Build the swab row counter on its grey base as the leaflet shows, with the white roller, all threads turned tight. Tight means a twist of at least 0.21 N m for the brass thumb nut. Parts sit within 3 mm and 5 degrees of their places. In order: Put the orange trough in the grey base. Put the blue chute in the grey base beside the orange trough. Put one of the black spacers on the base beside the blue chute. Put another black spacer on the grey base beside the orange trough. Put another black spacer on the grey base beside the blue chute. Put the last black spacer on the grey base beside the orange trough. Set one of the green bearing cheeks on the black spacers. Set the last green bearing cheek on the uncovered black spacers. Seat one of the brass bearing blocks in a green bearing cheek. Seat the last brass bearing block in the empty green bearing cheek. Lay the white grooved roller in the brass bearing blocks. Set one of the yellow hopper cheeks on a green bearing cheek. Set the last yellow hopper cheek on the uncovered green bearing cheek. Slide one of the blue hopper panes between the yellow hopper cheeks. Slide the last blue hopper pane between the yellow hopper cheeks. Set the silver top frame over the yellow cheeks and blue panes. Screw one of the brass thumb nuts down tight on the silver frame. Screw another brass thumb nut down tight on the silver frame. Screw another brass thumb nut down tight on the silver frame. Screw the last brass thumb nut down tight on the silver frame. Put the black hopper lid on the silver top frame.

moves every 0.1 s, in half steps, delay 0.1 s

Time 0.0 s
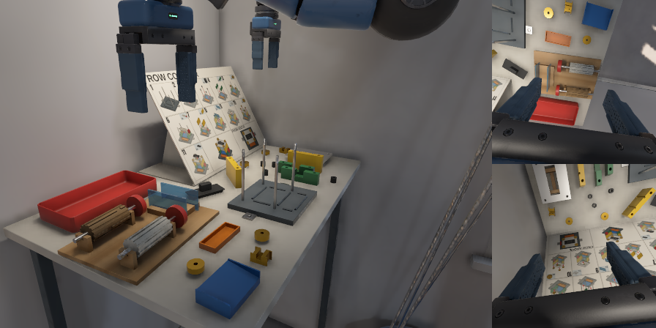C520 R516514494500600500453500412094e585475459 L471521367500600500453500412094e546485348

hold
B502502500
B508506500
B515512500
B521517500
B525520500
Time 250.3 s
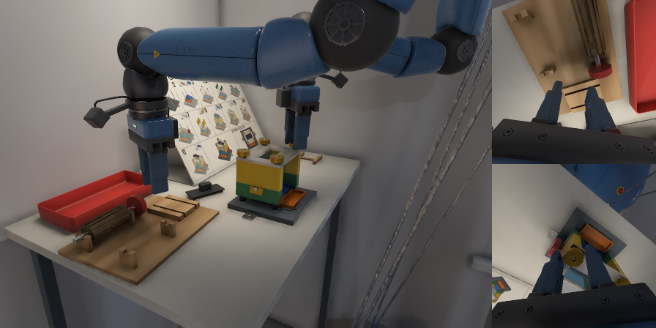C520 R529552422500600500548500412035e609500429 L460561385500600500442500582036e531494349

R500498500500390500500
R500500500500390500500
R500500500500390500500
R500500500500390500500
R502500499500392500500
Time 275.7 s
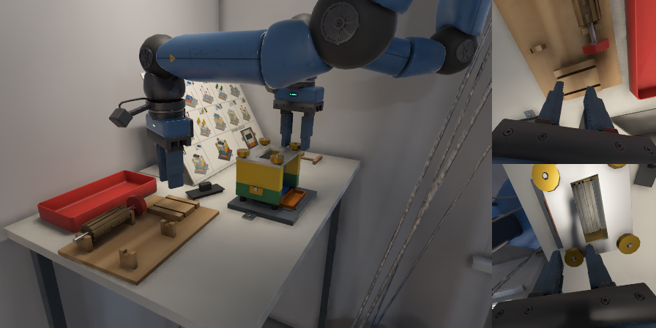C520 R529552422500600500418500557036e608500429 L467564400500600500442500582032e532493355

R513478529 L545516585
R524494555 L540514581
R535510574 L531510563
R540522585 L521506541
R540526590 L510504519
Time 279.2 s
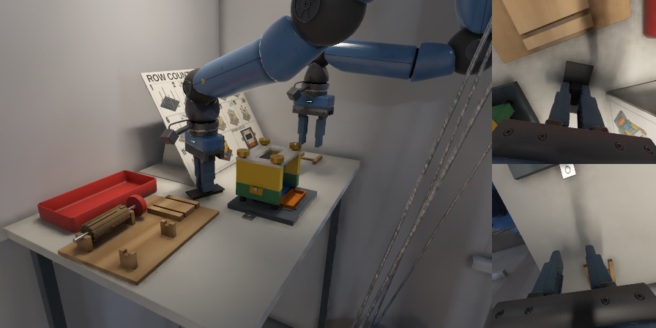C520 R546561458500600500418500557036e618500426 L478578422500600500442500582014e528487368

hold
L502500499500500500495
hold
hold
hold
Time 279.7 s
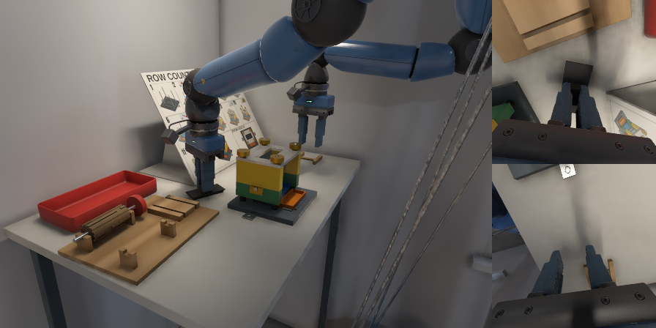C520 R546561458500600500418500557036e618500426 L478578422500600500442500582013e528487368

hold
L500480500
L500458500
L500434500
L502418499498498501500
L510410497498496501500
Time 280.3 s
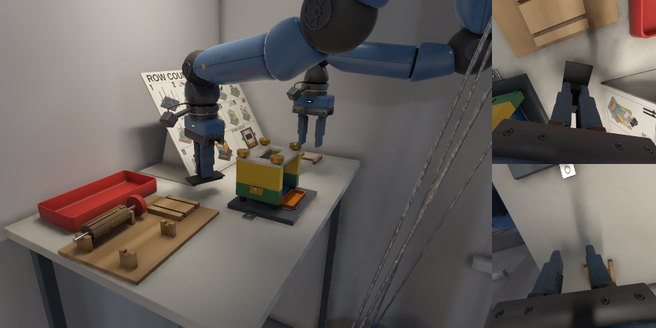C520 R546561458500600500418500557036e618500426 L478565422500600500442499581013e532490364

L524414494499492498500
L549428490499484498500
L572444487499476498500
L586462482500470500500
L592474481500468500500
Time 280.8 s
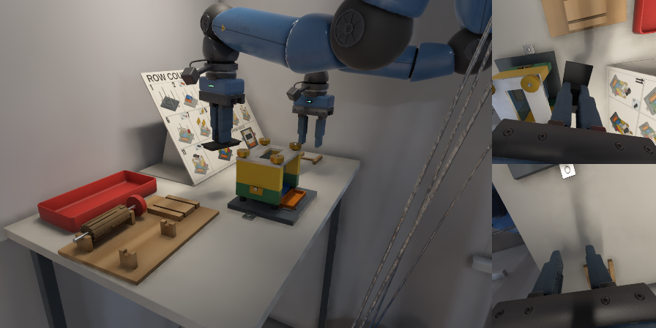C520 R546561458500600500418501557036e618500426 L496546418499600501426499567013e543496356

L594478482499468498500
L588482483501470497500
L568498487501476497500
L547516491499484498500
L525526496499490498500
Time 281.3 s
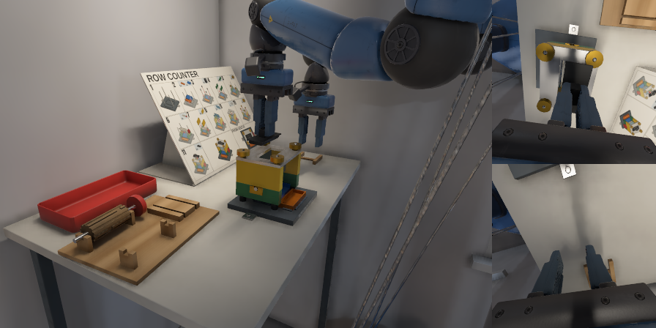C520 R546561458500600500418500557036e618500426 L514545415500600500413500549013e553499346

L509528500
L503518501
hold
hold
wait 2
L499508498
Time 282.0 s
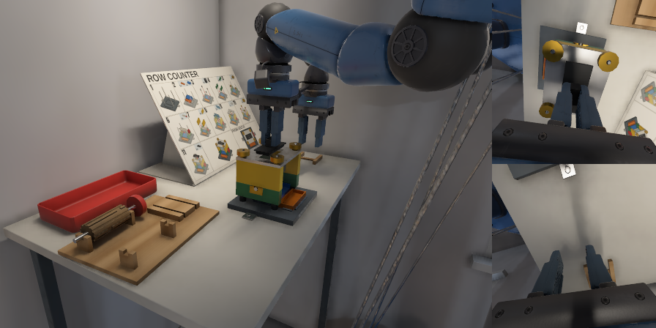C520 R546561458500600500418500557036e618500426 L515548415500600500412500548013e554499345

L499514498
L500516500
L500514500
L499510498
hold
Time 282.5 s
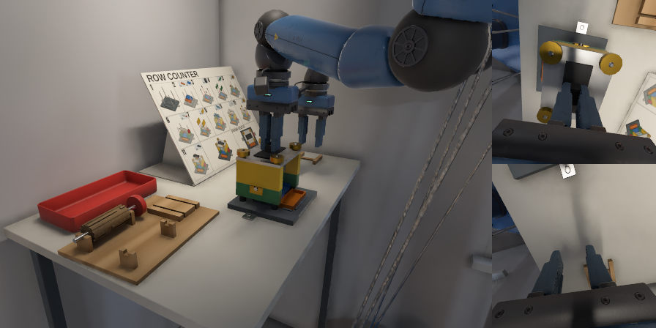C520 R546561458500600500418500557036e618500426 L515552415501600501412500548013e554499345

hold
L500500500
hold
hold
hold
hold
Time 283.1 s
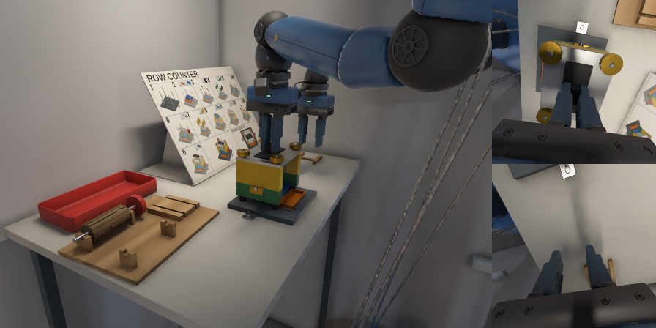C520 R546561458500600500418500557036e618500426 L515552415500600501412500548013e554499345

hold
hold
hold
L500500500500500500510
L500500500500500500509
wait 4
L500494500
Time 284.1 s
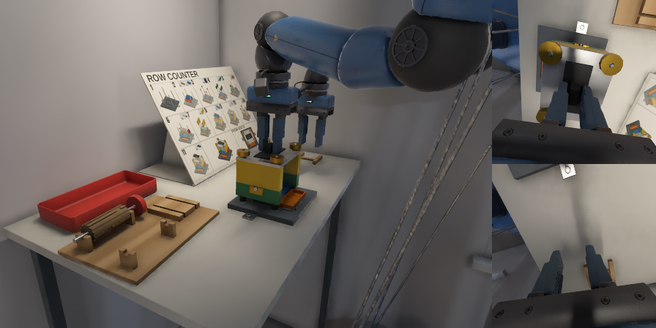C520 R546561458500600500418500557036e618500426 L515552415500600500412500548022e554499345

L499478498
L494464489
L477468465
L461482439500502500500
L451502424
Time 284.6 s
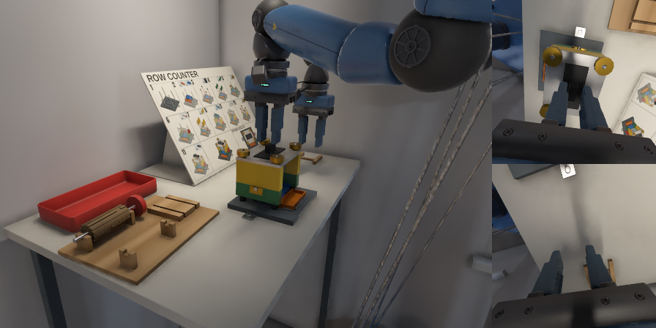C520 R546561458500600500418500557036e618500426 L510545407500600501413500549022e554500342

L447520417
L447526417
L447526417
L446526418
L447528420
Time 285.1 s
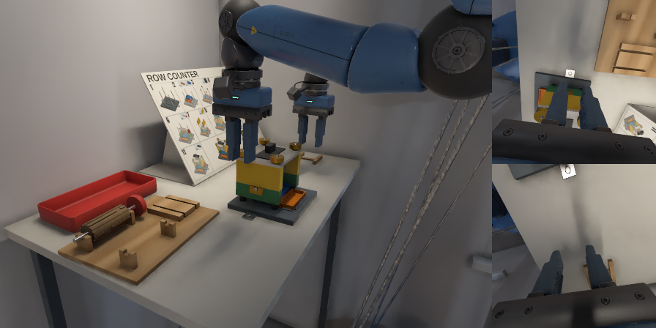C520 R546561458500600500418500557036e618500426 L495552384501600501413500549022e558500335

L451528424
L459530435
L474534459
L487532484
L496520497
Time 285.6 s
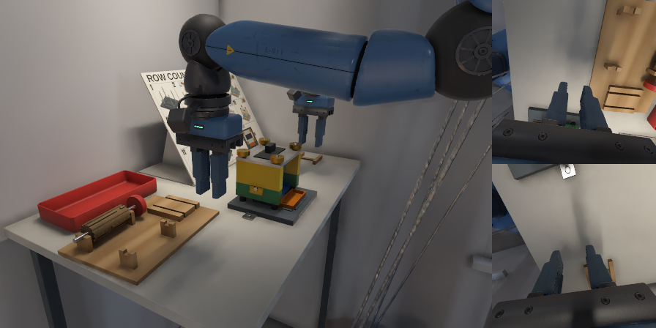C520 R546561458500600500418500557036e618500426 L486560371501600501413500549022e558500335

hold
L500500500498500501500
hold
hold
hold
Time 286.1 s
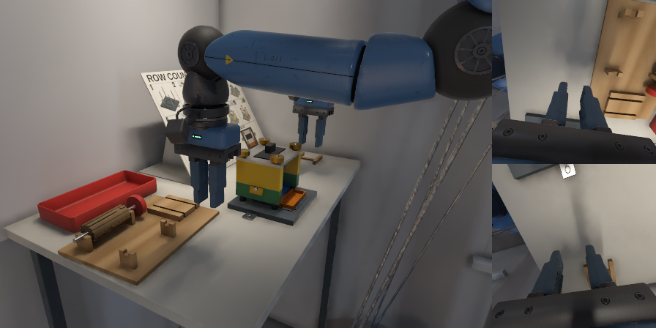C520 R546561458500600500418500557036e618500426 L486561370500600500413500549022e558500335

hold
hold
hold
hold
hold
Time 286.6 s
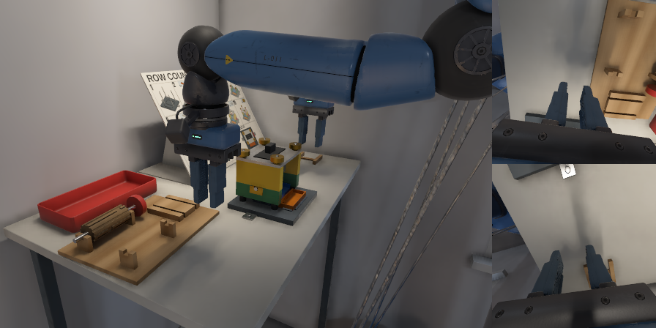C520 R546561458500600500418500557036e618500426 L486561371500600500413500549022e558500335

hold
hold
hold
hold
hold
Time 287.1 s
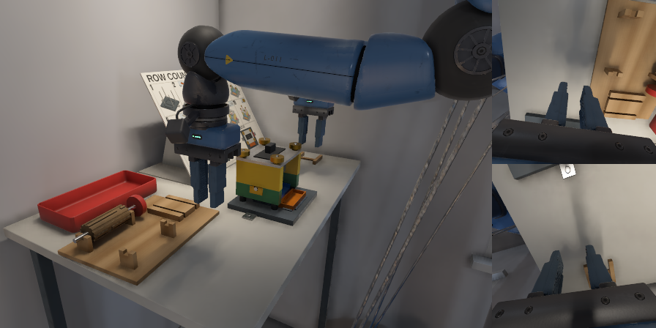C520 R546561458500600500418500557036e618500426 L486561371500600500413500549022e558500335

done
